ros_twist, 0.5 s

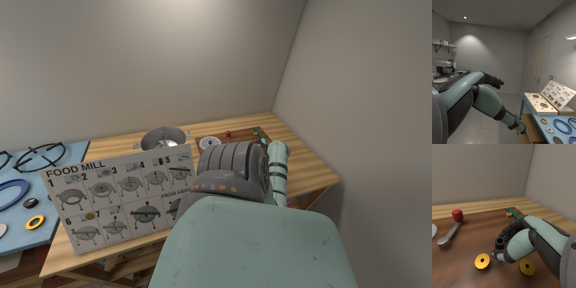R -89 -700 47, 61 -21 -76, -32 -95 0, 27, tips 13 20 104, 18 59 105, 3 59 105. L 388 250 586, 70 -47 -54, -67 -69 -27, 81, tips 13 10 103, 18 -89 104, 3 -89 105. Base. Head -80 43. Camera 20 -82 626, 10 -72 -69, -98 -17 3

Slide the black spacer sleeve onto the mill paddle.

right_twist: {linear: {x: 0.000, y: 0.000, z: 0.000}, angular: {x: 0.00, y: 0.00, z: 0.00}}
right_gripper: {position: 0.012}
right_thumb: {thumb_x: 0.000, thumb_y: 0.009, thumb_z: 0.000}
right_index: {index_x: 0.000, index_y: -0.021, index_z: 0.000}
right_middle: {middle_x: 0.000, middle_y: -0.017, middle_z: 0.000}
left_twist: {linear: {x: 0.000, y: 0.000, z: 0.000}, angular: {x: 0.00, y: 0.00, z: 0.00}}
left_gripper: {position: 0.081}
left_thumb: {thumb_x: 0.000, thumb_y: 0.000, thumb_z: 0.000}
left_index: {index_x: 0.000, index_y: 0.000, index_z: 0.000}
left_middle: {middle_x: 0.000, middle_y: 0.000, middle_z: 0.000}
cmd_vel: {linear: {x: 0.000, y: 0.000}, angular: {z: 0.000}}
head: {pan: 0.00, tilt: 0.00}
